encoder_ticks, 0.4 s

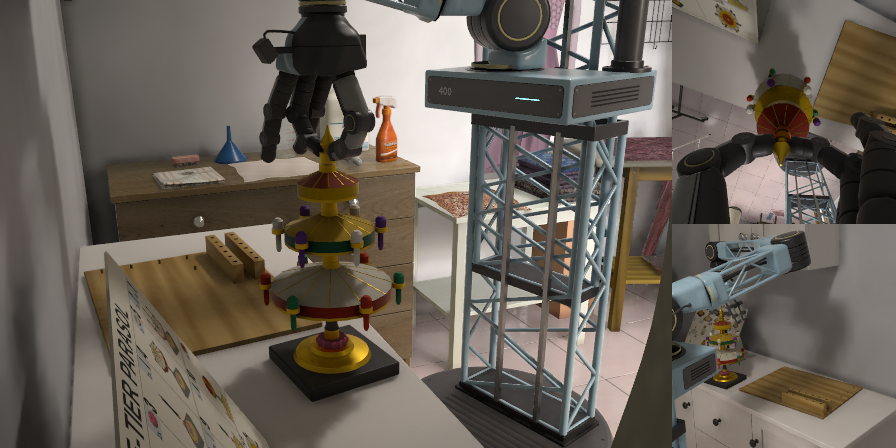R joints 30 74 89 101 -75 85 160, 693 218 1110, 0 1 -100, 1 -100 -1, 14, tips 0 -22 158, 30 95 176, 0 15 159, -30 103 174. Torso joints 638. Base. Camera 1204 898 1283, -58 -76 -30, -79 61 -2
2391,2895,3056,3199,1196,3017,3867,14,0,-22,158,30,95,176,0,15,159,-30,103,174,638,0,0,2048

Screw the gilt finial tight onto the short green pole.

2392,2886,3050,3197,1209,3010,3922,0,0,-16,155,30,95,176,0,7,155,-30,108,170,638,0,0,2048
